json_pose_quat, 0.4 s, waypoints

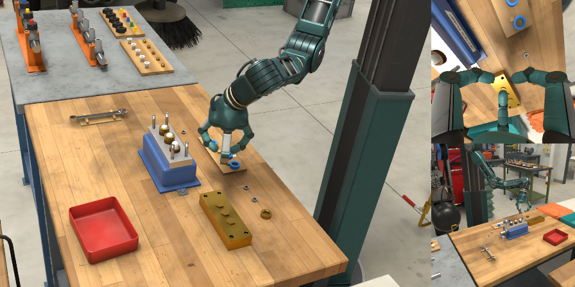R 396 333 109, 1 1 -100, -79 61 0, 34, tips 0 -25 136, 22 12 136, -22 13 136. Base. Camera 582 1321 807, -14 -82 -55, -99 10 9
{"arm": {"position": [0.396, 0.333, 0.109], "rotation": [0.005, -0.439, 0.898, 0.002], "gripper": 0.034, "thumb": [0.000, -0.025, 0.136], "index": [0.022, 0.012, 0.136], "middle": [-0.022, 0.013, 0.136]}, "base": [0.000, 0.000, 0.000]}

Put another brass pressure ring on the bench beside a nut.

{"arm": {"position": [0.508, 0.228, 0.143], "rotation": [0.003, -0.212, 0.977, 0.000], "gripper": 0.033, "thumb": [0.000, -0.025, 0.137], "index": [0.021, 0.012, 0.136], "middle": [-0.022, 0.012, 0.136]}}
